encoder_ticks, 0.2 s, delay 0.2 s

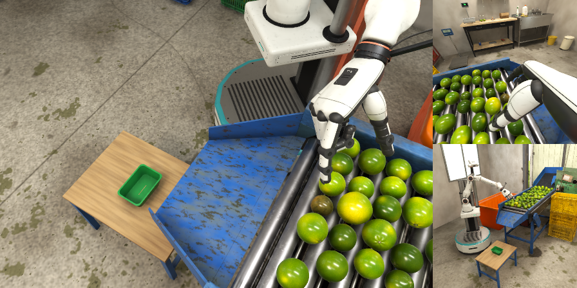R joints -83 16 100 133 -37 -43, 226 713 588, -10 61 -79, 99 17 0, 90, tips 21 -12 176, 21 138 178, 9 62 106, -14 57 94, -31 55 85. Torso joints 344. Camera 572 959 1139, -14 -54 -83, -97 25 0
1104,2226,3184,3558,1632,1561,90,21,-12,176,21,138,178,9,62,106,-14,57,94,-31,55,85,344

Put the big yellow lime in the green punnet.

1115,2252,3170,3562,1669,1527,63,21,8,177,21,120,178,9,62,105,-14,57,94,-30,55,85,344
